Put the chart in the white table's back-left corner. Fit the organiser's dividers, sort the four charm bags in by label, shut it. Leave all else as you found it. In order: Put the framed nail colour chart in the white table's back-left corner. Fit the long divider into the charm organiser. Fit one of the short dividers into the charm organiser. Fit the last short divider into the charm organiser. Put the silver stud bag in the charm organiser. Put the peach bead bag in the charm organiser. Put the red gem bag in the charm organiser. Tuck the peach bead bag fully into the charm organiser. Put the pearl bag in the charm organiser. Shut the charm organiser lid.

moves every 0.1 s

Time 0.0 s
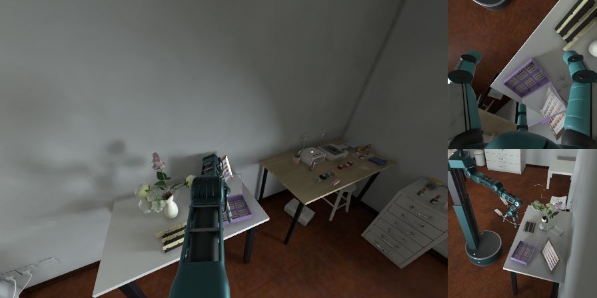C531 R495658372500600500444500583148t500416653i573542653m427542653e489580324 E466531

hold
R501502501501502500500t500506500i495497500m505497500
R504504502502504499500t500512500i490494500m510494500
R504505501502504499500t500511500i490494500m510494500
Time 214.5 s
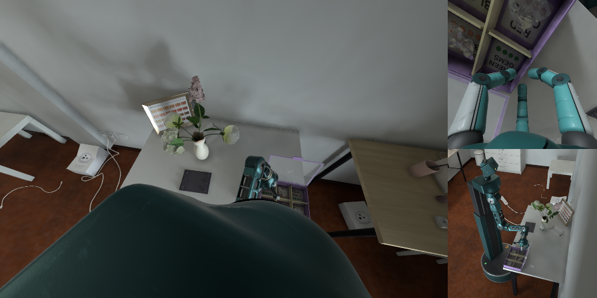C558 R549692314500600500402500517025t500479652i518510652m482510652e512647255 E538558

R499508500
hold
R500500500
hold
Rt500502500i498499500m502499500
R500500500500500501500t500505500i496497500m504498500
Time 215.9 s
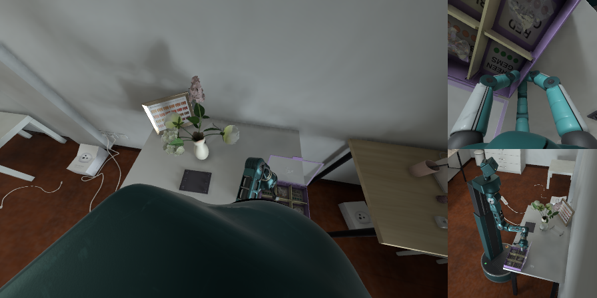C558 R549695314499600500402499517006t500486653i508505654m491505653e512647254 E538558

Rm505497500
Rt500506497i491495495m507496496
Rt500517491i479488484m519489485
Rt500526484i468482472m529483473
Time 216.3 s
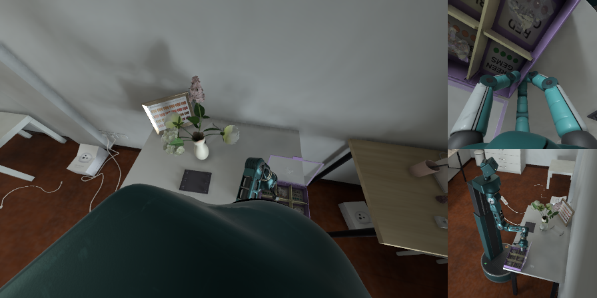C558 R549695314499600500402499517000t500489652i506503653m494503652e512647254 E538558

Rt500527482i466480468m531482470
Rt500526483
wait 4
R500498501
hold
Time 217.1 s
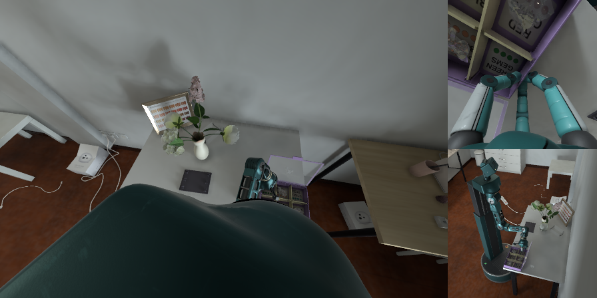C558 R549695314499600500402499517000t500490651i505503652m495503651e512647254 E538558

hold
hold
hold
R491499501500499499500
R482499502500497499500
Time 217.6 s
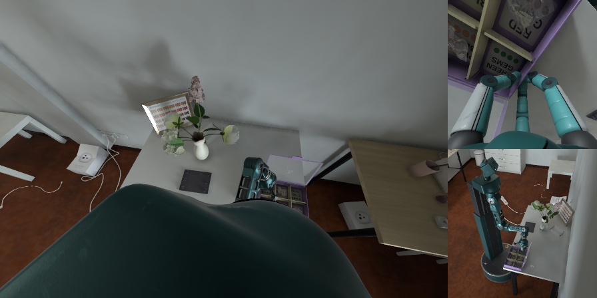C558 R546694314500600500401500516000t500490651i505503652m495503651e512647254 E538558

R476499503500495500500
R475499504500495500500
R475499504500495500500
R475499504500496500500
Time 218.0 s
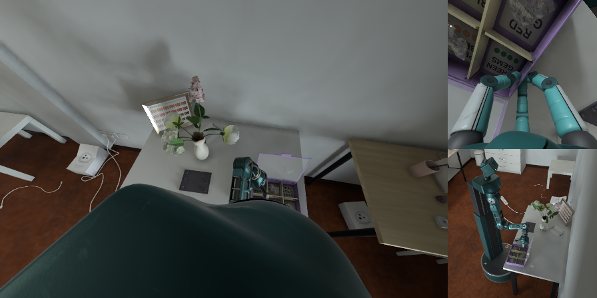C558 R536694315500600500400500509000t500490651i505503652m495503651e510647253 E538558

R475499504500496501500
R474499504500495501500
R474499504500495500500
R475499504500495500500
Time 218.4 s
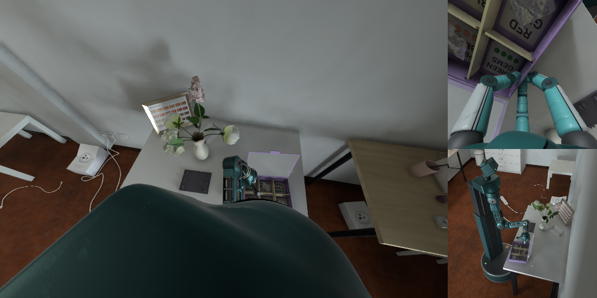C558 R525694317500600500400500503000t500490651i505503652m495503651e509647252 E538558

R477499504500496500500
R481499503500496501500
R489499502
R496499501
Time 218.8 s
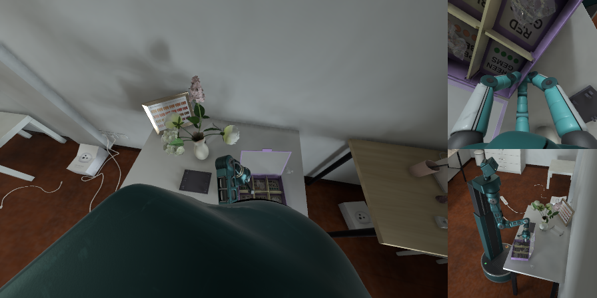C558 R519694318500600500400500499000t500490651i505503652m495503651e508647253 E538558

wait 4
Rt500517490i477486482m521488483
Rt500504498i494496497m506497497
Rt500499500i501500500m499500500
Rt500499500
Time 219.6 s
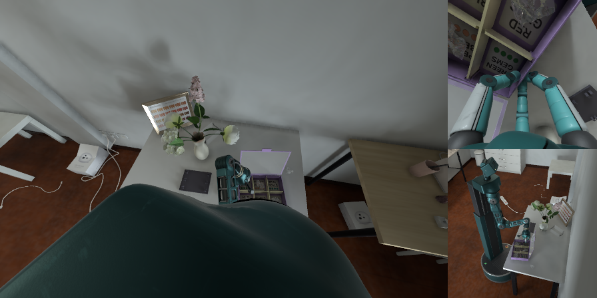C558 R519694318499600500400499499003t500487652i507504653m493504652e508647253 E538558

Rt500499499i501501499m499501499
Rt500499499i501501499m499501499
Rt500494500i508505499m493504500
Rt500491500i511506499m491505500
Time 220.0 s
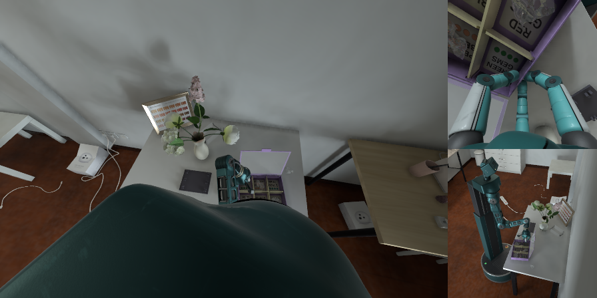C558 R519694318499600500400499498011t500483652i511506652m489506652e508647253 E538558

Rt500494501m492504501
Rt500499501i504503501
hold
Rt500502500
hold
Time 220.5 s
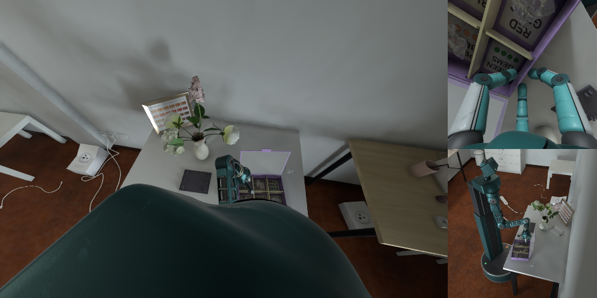C558 R519694318499600500400499498022t500481653i517510653m483510652e508647253 E538558

hold
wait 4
R500488499t500496500i503502500m496502500
R501475499502501500500
R505466496508505504500
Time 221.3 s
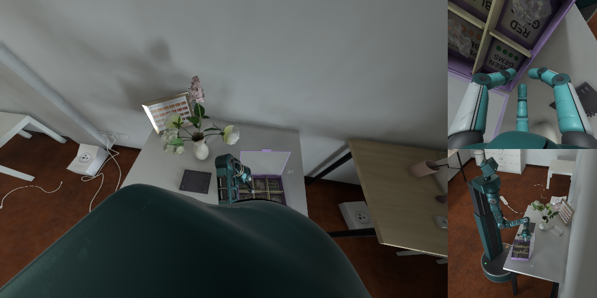C558 R519689318499600501400499499027t500478653i519511653m481511652e508647253 E538558

R510464493513511507500
R515467494518517510500
R519471498521521512500
R522474502521523513500
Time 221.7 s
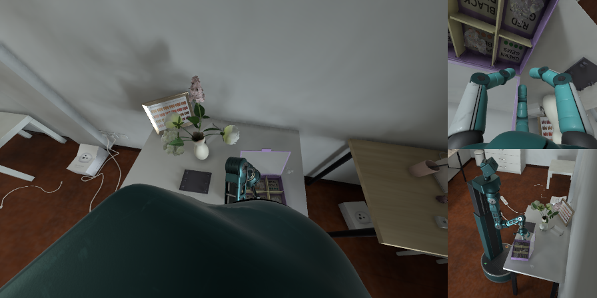C558 R524675317489596526403483519030t500477653i520512653m480512652e509647247 E538558

R524475506520524513500
R525476509520525513500
R526476510520526513500
R527475510519527513500
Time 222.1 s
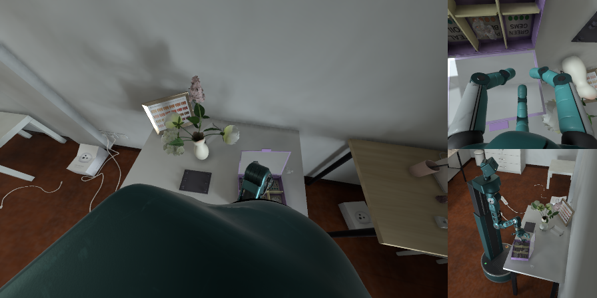C558 R534664321486581558421456542030t500477653i520512653m480512652e509648244 E538558

R527475510519527514500
R527476511519526515500
R527476511519526516500
R528476511518527517500
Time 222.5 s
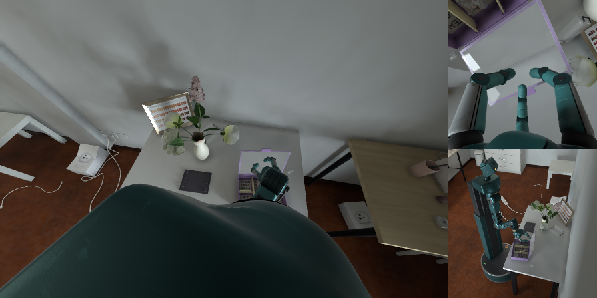C558 R546653326498560580452429552030t500477653i520512653m480512652e511647246 E538558

R528476510518527518500
R528476510518527519500
R528476511517527520500
R528478512516527521500
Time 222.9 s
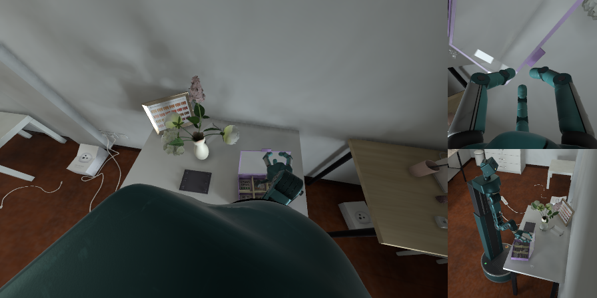C558 R558643331518540590494409542030t500477653i520512653m480512652e514647250 E538558

R528479513515527523500
R528483514514528525500
R528486515512528526500
R528491517509527527500
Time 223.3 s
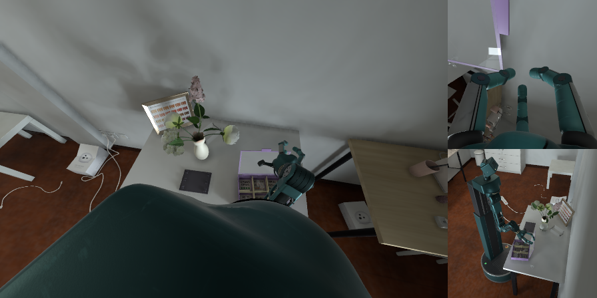C558 R570635337541533585539409517030t500477653i520512653m480512652e521646257 E538558

R527496518506527528500
R526502518503526528500
R524506517501525528500
R523510515499524527500
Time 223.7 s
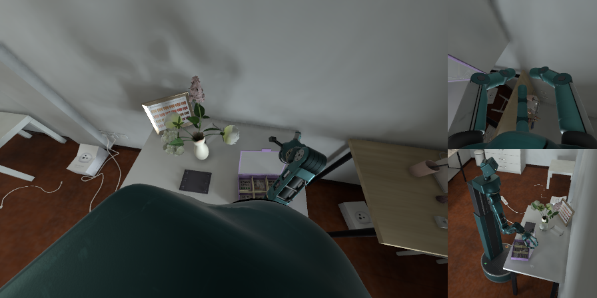C558 R582636344554549569573432491030t500477653i520512653m480512652e531641268 E538558

R521515513496523527500
R520520510495523527500
R520524507494522526500
R518528504493522525500
